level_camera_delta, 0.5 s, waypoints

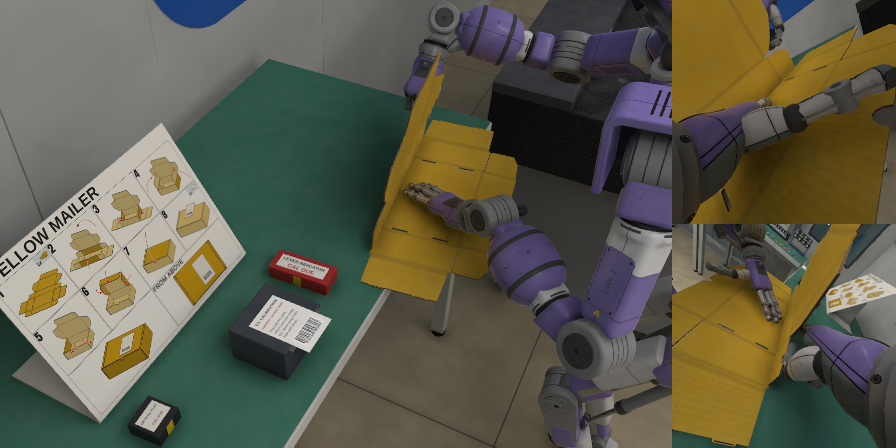R 190 964 1356, -1 100 0, -47 0 -88, 0, tips 28 79 88, 31 147 92, 5 40 64, -10 38 58. L 216 1062 1098, -12 97 20, 50 23 -83, 96, tips 122 -1 31, 27 -147 92, 6 -159 95, -17 -149 93. Base. Camera 1821, 0 69 72, 100 1 0

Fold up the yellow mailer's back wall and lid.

R543484477535512478500t497505500i491501498m500500500r500500500 L504514497493501495500t500500500i500512513m496511513r497509511 B500500500
